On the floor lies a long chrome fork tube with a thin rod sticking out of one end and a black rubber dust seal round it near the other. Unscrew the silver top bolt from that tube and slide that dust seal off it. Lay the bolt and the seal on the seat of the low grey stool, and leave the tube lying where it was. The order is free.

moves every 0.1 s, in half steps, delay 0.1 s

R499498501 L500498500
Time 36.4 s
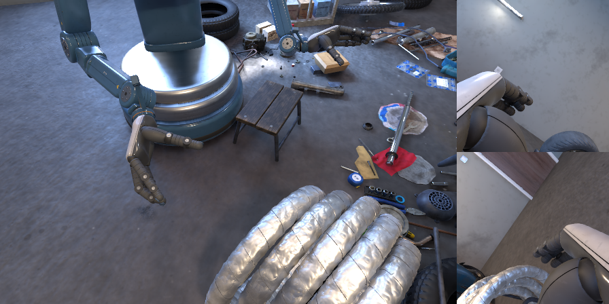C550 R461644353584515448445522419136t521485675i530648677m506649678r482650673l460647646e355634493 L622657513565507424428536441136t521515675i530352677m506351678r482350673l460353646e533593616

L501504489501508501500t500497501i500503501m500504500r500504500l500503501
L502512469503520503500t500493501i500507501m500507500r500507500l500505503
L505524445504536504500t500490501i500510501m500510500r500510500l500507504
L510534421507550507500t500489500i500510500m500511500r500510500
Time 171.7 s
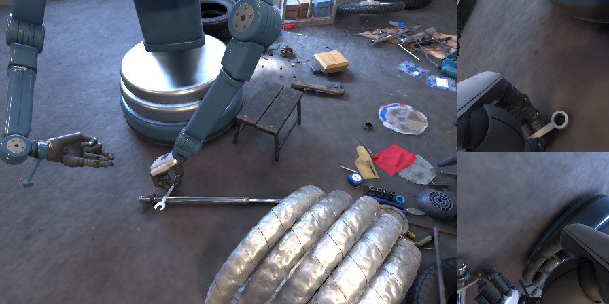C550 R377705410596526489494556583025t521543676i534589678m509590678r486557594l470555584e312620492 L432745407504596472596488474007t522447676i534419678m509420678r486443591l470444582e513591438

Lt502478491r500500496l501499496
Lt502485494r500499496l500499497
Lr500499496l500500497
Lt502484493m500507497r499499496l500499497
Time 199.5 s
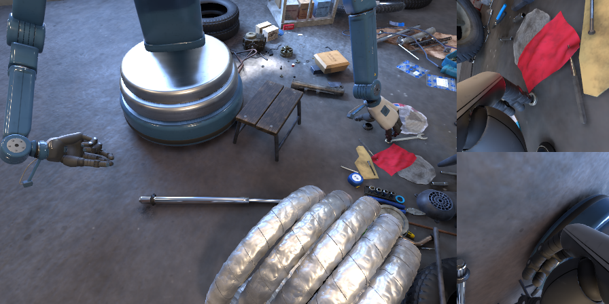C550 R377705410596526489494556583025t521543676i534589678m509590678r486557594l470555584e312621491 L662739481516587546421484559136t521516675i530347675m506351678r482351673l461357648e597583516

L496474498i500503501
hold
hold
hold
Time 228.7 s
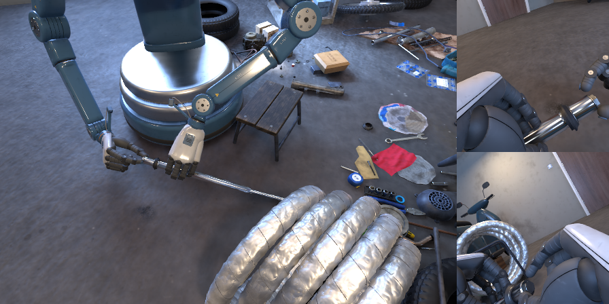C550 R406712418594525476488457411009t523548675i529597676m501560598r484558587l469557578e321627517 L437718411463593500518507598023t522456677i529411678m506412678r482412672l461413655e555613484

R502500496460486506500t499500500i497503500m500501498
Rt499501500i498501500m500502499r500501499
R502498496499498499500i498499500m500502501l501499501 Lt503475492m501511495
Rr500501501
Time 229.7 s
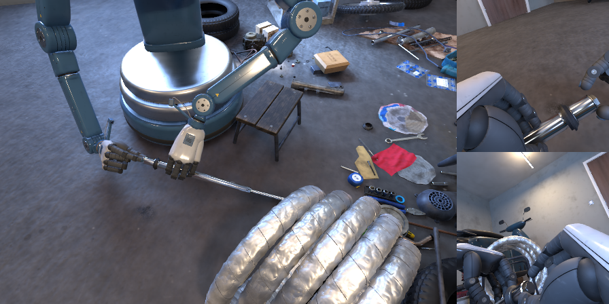C550 R406711418595523477499430428012t523548676i523600677m501561595r485559585l469558577e329631505 L437718411463593500518507598023t522456677i529411678m506412678r482412672l461413655e555613484

hold
Ri498497499
Rm500501501
hold
hold
hold
hold
Lt502475492i500513495
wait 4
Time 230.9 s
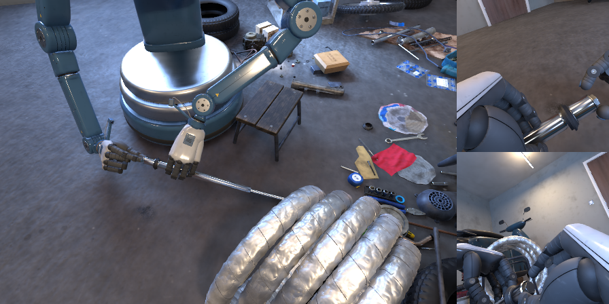C550 R406711418595523477499430428012t523548676i523600677m502562595r485559585l469558577e329631505 L437718411463593500517507598023t522456677i529411678m506412678r482412672l461413655e555613484

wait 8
Rm500501501
hold
hold
hold
Rm501501502
hold
hold
hold
hold
hold
hold
Lt501475492i500513496
hold
hold
hold
Rm501501501
hold
hold
hold
hold
hold
hold
Rm501501502
hold
hold
hold
hold
hold
Rm501500501
hold
hold
hold
hold
Rm501501501 Lm500512494
hold
hold
hold
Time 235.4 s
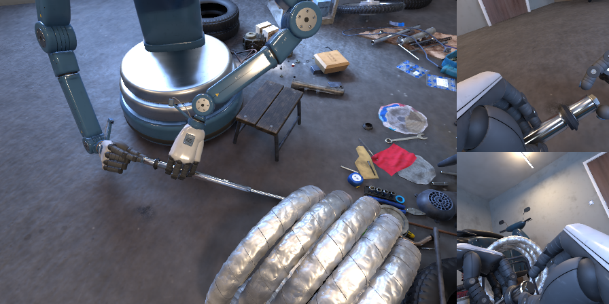C550 R406711418595523477499430428011t523548676i522599677m507562596r485559586l469558577e329631505 L437718411463593500517507598023t521456677i530411678m505412677r482412672l461413655e555613484

hold
hold
Rm501500500
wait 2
Ri500499500
Rm501501501
hold
Rt499503499i500499500
hold
Rt499503500
Rl501499501
Ri500499500m501500501r500500501
Rt499503499
Rt498489501i499496501m500499509r500499508l501499507
Rt498487501l501499506
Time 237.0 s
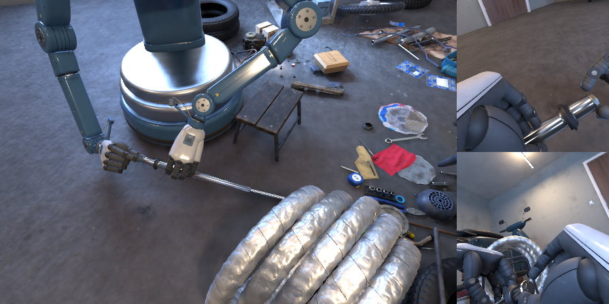C550 R406711418595523477499430428010t523549676i522597677m509562597r485558587l469557579e329631505 L437718411463593500517507598023t521456677i530411678m505412677r482412672l460413655e555613484

R500500497514504498500t498487501r500498504l501499504
R500500500539510492500t500496500r499500501l501500501
R500500503562518488500t500501500
R501498504576524486500t501503500
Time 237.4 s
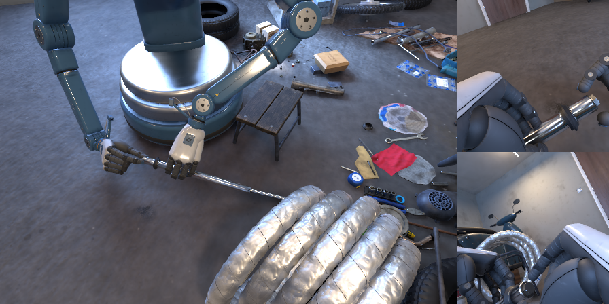C550 R407712417595523478494445417021t521536677i521595678m509561605r485557593l470555584e326630509 L437718411463593500518507598023t521456677i530412678m505412677r482412672l461413655e555613484

R498498504583526485500
R498498504584526484500
R498498504586526485500t500501500
R500496506586526485500 Lt500474491m501511495r501502500
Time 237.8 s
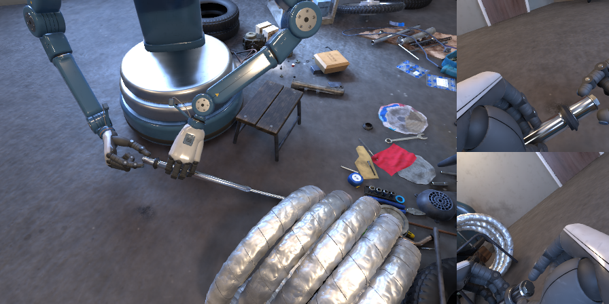C550 R407712418594525477475503403018t522538677i521595678m509561605r484557594l469556585e315623523 L437718411463593500518507598023t521456677i530412678m505412677r482412672l461413655e555613484

R500494506584524486500
R503494506584524486500
R501494501586524485500e485490498
R500496503590524484500
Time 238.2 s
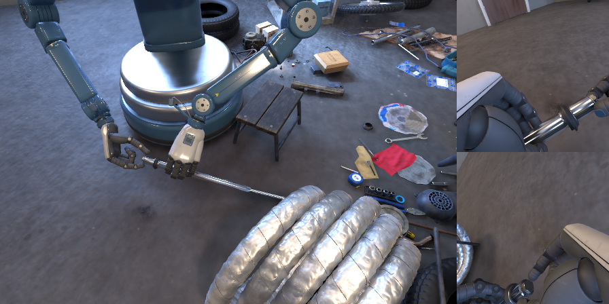C550 R407712419593529477464562430018t521539677i521595678m509561605r484557594l469556585e308618531 L437718411463593500518507598023t521456677i530412678m506412677r483412673l460413655e555613484

R497496497593524484500i501499500
R501494499596524481500
R500494497600524480500
R499494496605524479500e505508394
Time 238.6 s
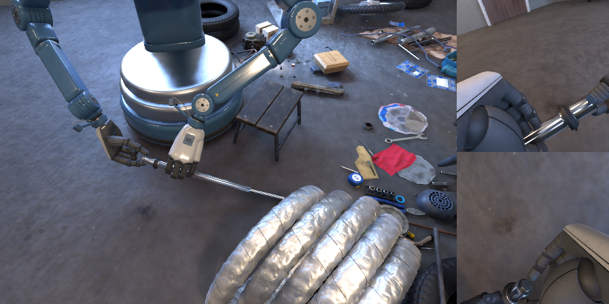C550 R407711419593531478467594495018t521539677i522594678m509561605r484557594l469556585e306618522 L437718411463593500517507598023t521456677i530412678m506412677r483412673l461413655e555613484

R500494494606522478500i499500500 Lr500503499
R500496492605522476500
R500496492605524476500
R499496490606524478500
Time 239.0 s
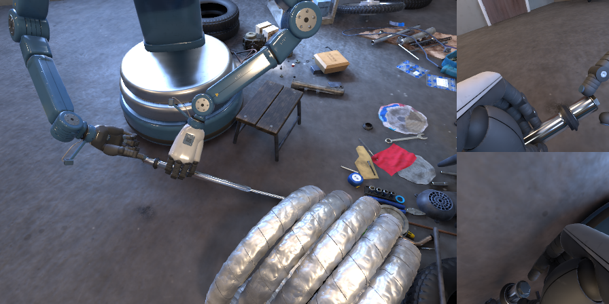C550 R407711419594530482489573568018t521539677i522594678m509561605r484557594l469556585e309621504 L437718411463593500517507598023t521456677i530412678m506412677r482412673l461413655e555613484

R500498492603524477500
R500500492598524477500
R502502493589522480500
R502502493576520483500
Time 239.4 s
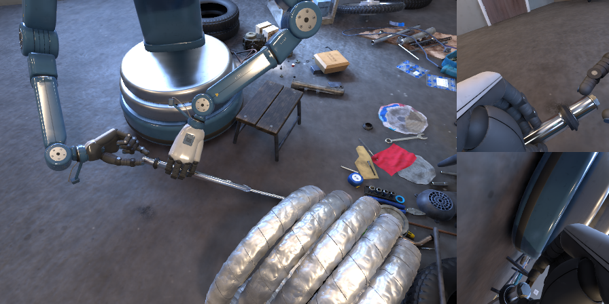C550 R407710419595527485513507599018t521539677i522594678m509561605r484557594l469556585e323625487 L437718411463593500518507598023t521456677i530412678m506412677r482412673l461413655e555613484

R502502496554514489500
R500502497527506494500
hold
hold
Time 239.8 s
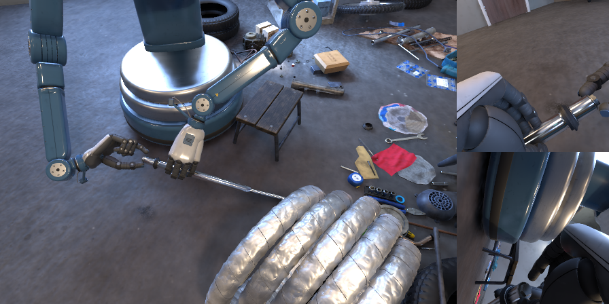C550 R407710418596524486520473594018t521539677i522594678m509561605r484557594l469556585e334627478 L437718411463593500517507598023t521456677i530412678m506412677r482412673l461413655e555613484

hold
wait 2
R500500500
hold
hold
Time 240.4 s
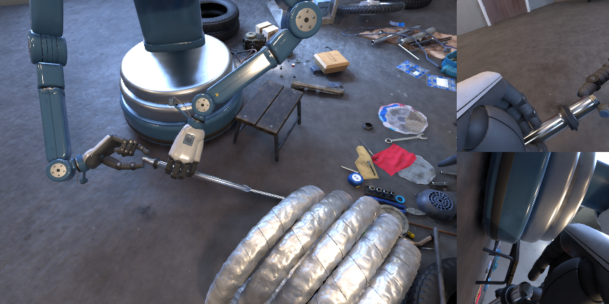C550 R407710418596525486520474594018t521539677i522594678m509561605r484557594l469556585e334627477 L437718411463593500517507598023t521456677i530412678m506412677r482412673l461413655e555613484

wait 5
Lt501474491i499512496
hold
hold
Rt500501500i500499500
Rt500505500i500495500
Rt500506500
Rt500502500i500497500
Rt500507498i501494498m499500499r500500499l501500499
Rt501514496i502487496m500500496r500500496l501500496
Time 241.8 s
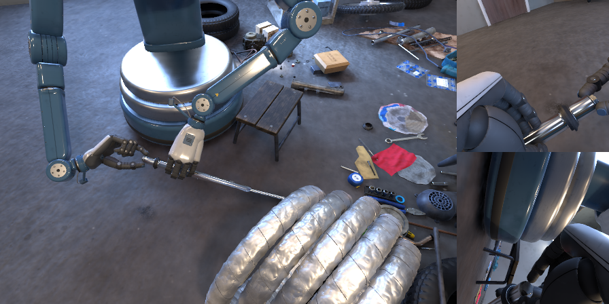C550 R407710418596525486520474594013t521542677i522590678m509561605r484557594l469556585e334627477 L437718411463593500518507598023t521456677i529412678m506412677r482412673l461413655e555613484

Rt501517495i502485495m500500495
Rt502518495i502484495m500500495r500500496l501501496
Rt502513496i501491497m500500495r501501496l501501496
Rt503515495i502488496m500500496r501501496
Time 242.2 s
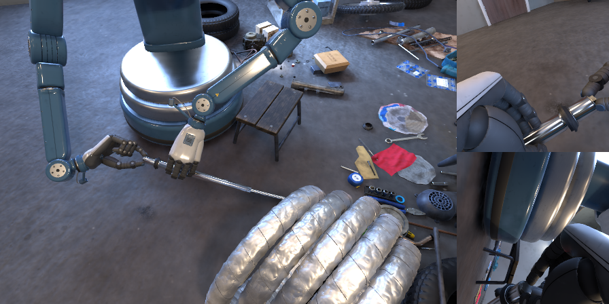C550 R407710418596525486520474594004t521548675i523583676m509562600r485557589l469556580e334627477 L437718411463593500518507598023t520457677i529412677m506412677r482412673l460413655e555613484

Rt503516495i502487496m500500496r501501496l501501497 Lt503473491i500511497m500510496r500503499
Ri501488496m500500496r500501496l501501497
Rt502514496m500500496r500501496l500501497
R503498503483496505500t502513497i501490497m500500496r500501496l500501497
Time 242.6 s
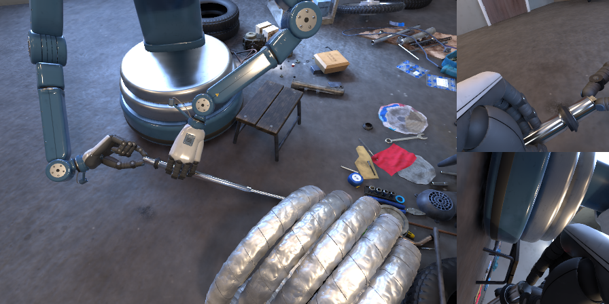C550 R407710418596525486520474594003t521548675i523583676m509562594r486558584l470558576e334627477 L437718411463593500518507598023t520457677i529412678m505412677r482412673l460413655e555613484

R503498503456488510500t502512497i501491498m500501496l500501497
R503498506430482514500t502511497i501492498r500502498l500501498
R504498504414476518500t501509497i501494498m500502498
R503498506405474520500t501506499i500497499r499502499
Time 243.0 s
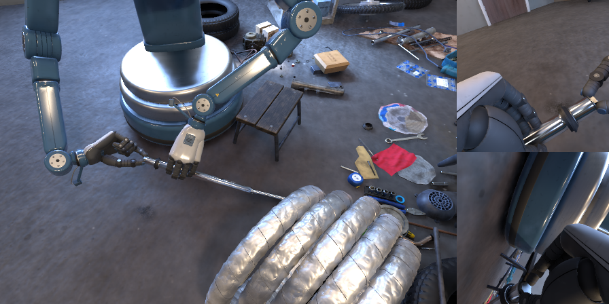C550 R407711418595527486512511599004t522548676i522583677m509563590r486560580l469559572e327626483 L437718411463593500518507598023t520457677i529412678m505412677r482412673l460413655e555613484

R501498504398472521500t501504499i500499500
R501500507394472522500
R501500504394472522500t500504499
R501500504394474522500t500503499i500499500
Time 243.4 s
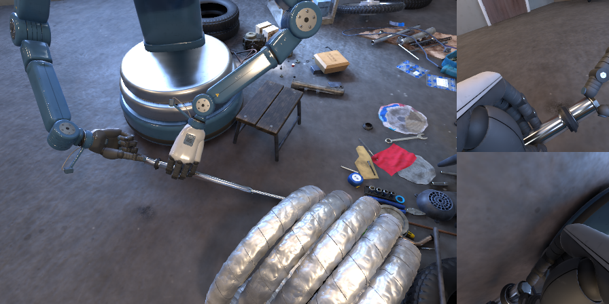C550 R407711419594530485486576564006t523547676i522584677m509564589r485561580l469559572e312622498 L437718411463593500518507598023t520457676i529412678m505412677r482412673l460413655e555613485

R503500503394474522500i500500499m500499501l501500501e463478587 Lt505473492
R503498503395474521500t499502500m500499502r500500501
R501498501397476520500m500499503r500499502l501499502
R501500501400478520500t499502500i500498500m500499503r500499503l501499503
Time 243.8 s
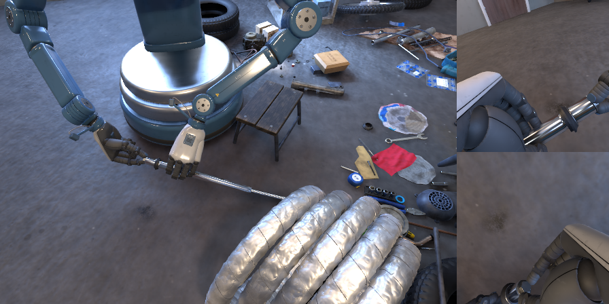C550 R407712419593531483467594490006t522548676i522586677m509563591r486561581l469559573e304617515 L437718411463593500518507598023t520456677i529412678m505412677r482412673l461413655e555613484

R500500500404480519500m500499504r500499504l501498503
R499500499408480518500m500500504l501499503
R500502497413482516500i501495499m500500504r500499503l501499503
R500502497414482515500t500503499i501493499m500500502r500499501l501500501
